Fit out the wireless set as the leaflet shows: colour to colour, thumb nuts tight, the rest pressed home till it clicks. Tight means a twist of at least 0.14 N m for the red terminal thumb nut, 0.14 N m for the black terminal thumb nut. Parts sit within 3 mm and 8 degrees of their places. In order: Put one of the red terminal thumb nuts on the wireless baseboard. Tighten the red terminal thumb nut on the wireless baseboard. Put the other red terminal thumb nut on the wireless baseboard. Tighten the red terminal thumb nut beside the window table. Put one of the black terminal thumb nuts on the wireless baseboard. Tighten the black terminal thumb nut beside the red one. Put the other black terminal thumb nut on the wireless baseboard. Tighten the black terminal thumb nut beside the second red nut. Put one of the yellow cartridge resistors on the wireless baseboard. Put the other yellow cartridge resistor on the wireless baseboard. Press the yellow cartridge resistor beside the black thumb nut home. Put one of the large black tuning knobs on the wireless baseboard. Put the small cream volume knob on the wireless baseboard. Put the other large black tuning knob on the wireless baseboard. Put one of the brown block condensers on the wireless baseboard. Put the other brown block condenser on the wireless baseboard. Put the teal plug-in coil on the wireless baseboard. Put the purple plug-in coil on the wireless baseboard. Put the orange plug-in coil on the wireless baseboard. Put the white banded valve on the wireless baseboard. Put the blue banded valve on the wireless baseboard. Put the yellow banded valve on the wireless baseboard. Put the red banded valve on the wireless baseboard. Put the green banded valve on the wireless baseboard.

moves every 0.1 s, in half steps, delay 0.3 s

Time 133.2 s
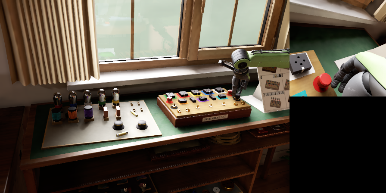C525 R617623530497600496562505578028t518523624i525566625m507567625r489543556e676564504

R513498501502498499500t494503499
R512498500t493501499
R512500497501498497500t493499499
R511500495501498497500t493497500
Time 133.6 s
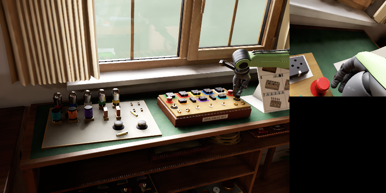C525 R619623532498600498561503579022t519529624i525566625m507567625r489543556e677565506

R510500494t493495500
R510502494502498499500t494493501
R511502491t495491501
R510502489t495490501
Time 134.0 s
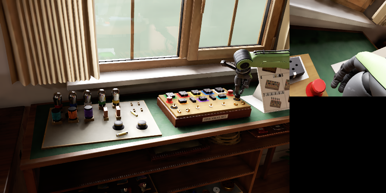C525 R621623532499600499561501579019t516532622i525566625m507567625r489543556e679566507

R509502487500496500500t496489502
R506502487500492500500t496488502
R503502486500490500500t497487502
R503502486500490500500t498485502
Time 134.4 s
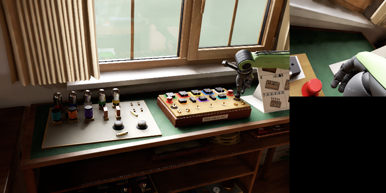C525 R622623532500600500560500580019t514532622i525566625m507567625r489543556e680567507

R502504485498490501500t499484502
R498504485498492501500t501484502
R496504486498494501500t503484502
R495504489498496501500t506486502
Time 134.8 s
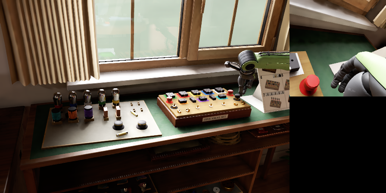C525 R624622530499600500555500583020t511531622i525566625m507567625r489543556e683568508

R496502490t507491502
R496500490498498501500t508496501
R495498492t507501501
Rt506504500
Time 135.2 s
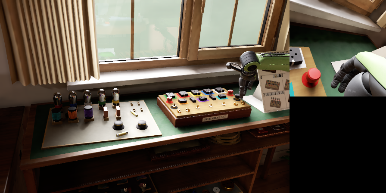C525 R623623528499600499552502586034t510517624i525566625m507567625r489543556e684570508

Rt504506500
Rt504507499
Rt504509499
R498500501t504510499
R497500499500502500500t504511499
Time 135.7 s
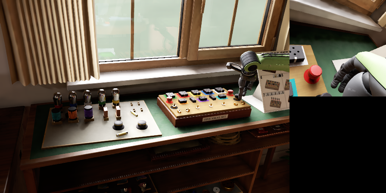C525 R622623526499600498551502586035t515516625i525566625m507567625r489543556e684570507

R496500498498504501500t504512498
R493500497498506501500t504512498
R493500497498506501500t504512498
R492500498498508501500t504511498
R493498500500510500500
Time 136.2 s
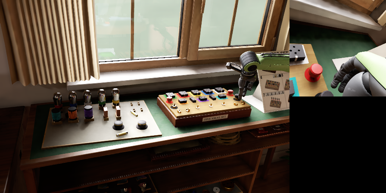C525 R622623525498600497552503585030t515521624i525566625m507567625r489543556e684570506

R491498501500510500500t505509498
R491498501500510500500t506508498
R489498502500512500500t507507498
R489498505500512500500t508506499
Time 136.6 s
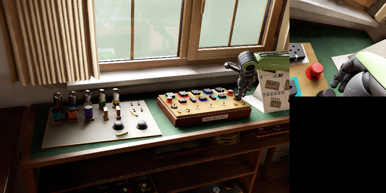C525 R621623524498600497557504582025t513526623i525566625m507567625r489543556e681569505

R488498508
R489498509499504503500t509506499
R491498513
R494498513t508507498
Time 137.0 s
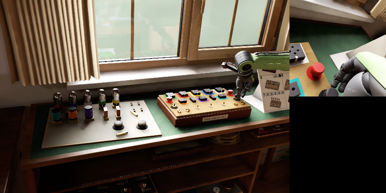C525 R619623524498600496563504578025t513526623i525566625m507567625r489543556e678567503

R496498512t505508498
R498500511500500500500
R498498511t500508498
R499498510t498508498
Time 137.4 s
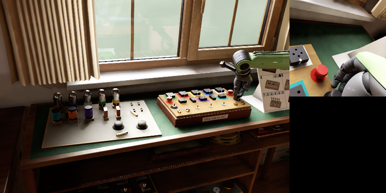C525 R617623525497600496563505577027t520524624i525566625m507567625r489543556e676565503

R499500510500498500500t497508498
R501500509t496507498
R504500510t496507499
R505500508t495506499
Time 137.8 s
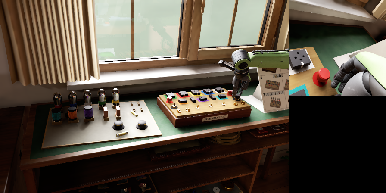C525 R617623527497600495563506577025t521526623i525566625m507567625r489543556e676564503

R506498510502498499500t495506499
R508500509t494506499
R510500508
R511500507502500499500t493505499
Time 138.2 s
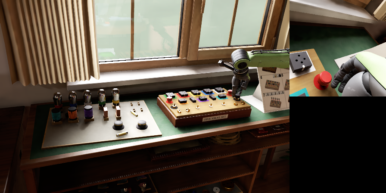C525 R616623529497600496562505578024t519527623i525566625m507567625r489543556e675564504

R510500505502498499500
R511500502502498499500t493501499
R514500503t492501499
R514500500502498496500t491500499
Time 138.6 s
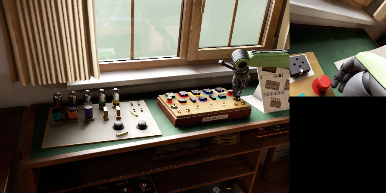C525 R617623531497600497562504578021t518529623i525566625m507567625r489543556e676564505

R515500498t491499499
R514500496t491497499
R510500494502498499500t493495500
R510500494t494493501
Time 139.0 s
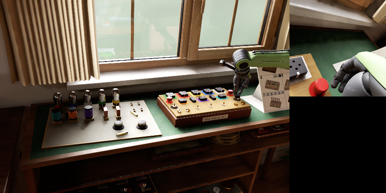C525 R619623532498600498561502579020t517531623i525566625m507567625r489543556e678565506

R509502492501498497500t496491501
R509502492t497490502
R510502489502496499500t498489502
R509502487500494500500t498488502
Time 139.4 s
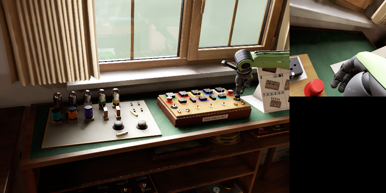C525 R621623532499600500561501579018t512533621i525566625m507567625r489543556e680566507

R504502488500492500500t499488502
R502504489500490500500t500487502
R501504487500490500500t501486503
R500504486498492501500t501485503
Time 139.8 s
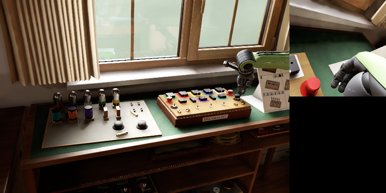C525 R623622531500600500559500581020t512531622i525566625m507567625r489543556e681567507

R498504485498494501500t502484503
R496504486498494501500t504484502
R495504489t506486502
R496502490498498501500t508490501
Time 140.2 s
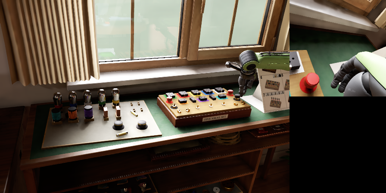C525 R624622530499600500554501584022t510529623i525566625m507567625r489543556e684569508

R495500492t508496501
R496500493t508500500
Rt505504500
R499500498t504506500
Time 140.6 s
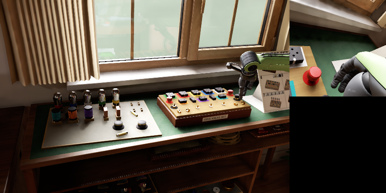C525 R623623527498600499551502586036t513515624i525566625m507567625r489543556e684570507

Rt504508500
Rt503509499
Rt503510499
R498500501500502500500t503511499
R497500499t503512498
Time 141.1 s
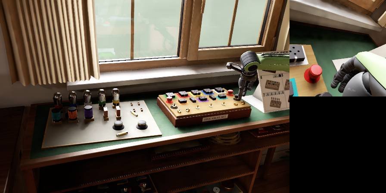C525 R622623526498600498551503586034t516517625i525566625m507567625r489543556e684570507

R497500499500504500500t503513498
R494500499500506500500t503512498
R493500500498506501500t503512498
R493500500500508500500t504512497
R493498500500510500500
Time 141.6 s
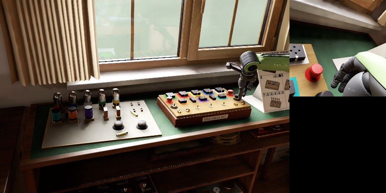C525 R622623525498600498552503585030t515521624i525566625m507567625r489543556e684570506

R494498502499512498500
R492498503500512500500
R490498504500510500500t507507499
R490498506498508501500
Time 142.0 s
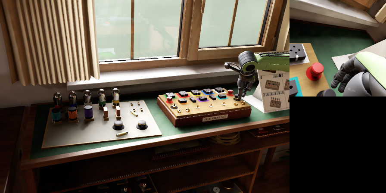C525 R621623524498600497557504582025t513526623i525566625m507567625r489543556e681569504

R489498509499506503500t508507499
R490498511t509507499
R493498511
R494498513t507508498
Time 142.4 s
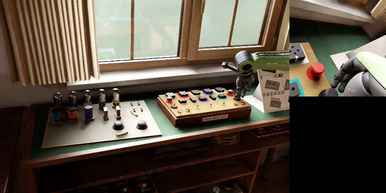C525 R619623524498600496562504578025t513526623i525566625m507567625r489543556e678567503

R496500512
R498500511500500500500
R499498510t500508498
R499498510t498508498
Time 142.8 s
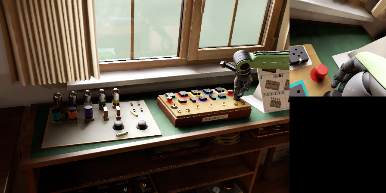C525 R617623525497600496563505578027t519524624i525566625m507567625r489543556e676565503

R500500512t497508498
R502500511500498500500t496507498
R504500510
R505500508502498499500t495506499
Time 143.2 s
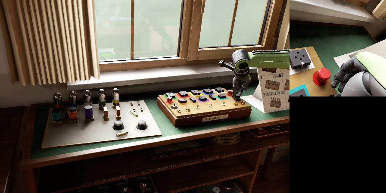C525 R617623527497600496563506578025t521526623i525566625m507567625r489543556e676564503

R508498509t495505499
R508498509t494505499
R510500508502500499500t494504499
R511500507502498499500t493504499
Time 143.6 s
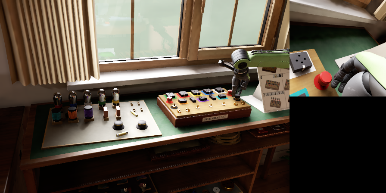C525 R616623529497600496562505578023t519528623i525566625m507567625r489543556e676564504

R512500504501498497500t493503499
R513500501501498497500t493501499
R513500501t492501499
R514500500501498497500t492500499
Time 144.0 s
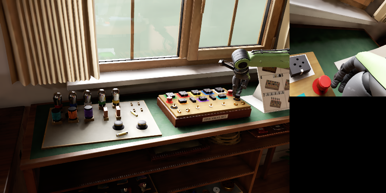C525 R617623531497600497562504579022t518529623i525566625m507567625r489543556e677564505

R515500498501498497500t492498500
R513500494502498499500t492496500
R512502492502498499500t493494501
R510502494t494493501
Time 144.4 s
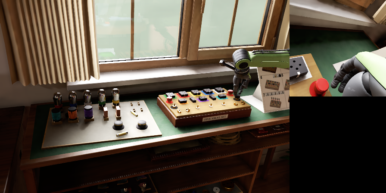C525 R619623532498600498561502579020t516531622i525566625m507567625r489543556e678565506

R509502492501498497500t496491502
R511502491t497490502
R510502489502496499500t498489502
R507502488500492500500t498488502
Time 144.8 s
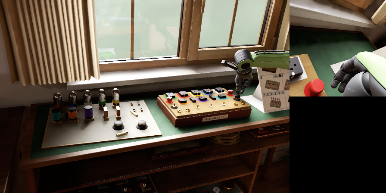C525 R621623532499600500561501579018t513533622i525566625m507567625r489543556e680566507

R504504488500490500500t499487502
R503504486500490500500t500486502
R501504487498492501500t500485502
R499504487498492501500t501484502
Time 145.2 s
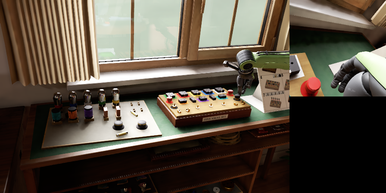C525 R623622531500600500559500581020t512531622i525566625m507567625r489543556e682568508

R498504485t502484502
R498504485498496501500t503483502
R495502484498496501500t505483502
R492502484498496501500t507486502
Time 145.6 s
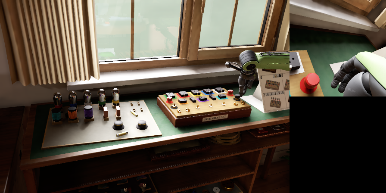C525 R623622530499600500554501584021t512530622i525566625m507567625r489543556e684569508

R492502484497498502500
R493500485t505499501
R496500490t500507500i500501500r500499503
R500500496t498511500i499502501r501498506
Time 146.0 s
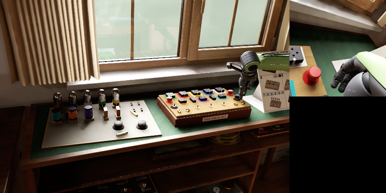C525 R623623527498600498551502586036t514515624i525566625m507567625r489543556e684570507

Rt497510500m500501501r501498507
R499500498500500500500r500499505
Rt500504500r500499503
R494500494497508499500r500500502
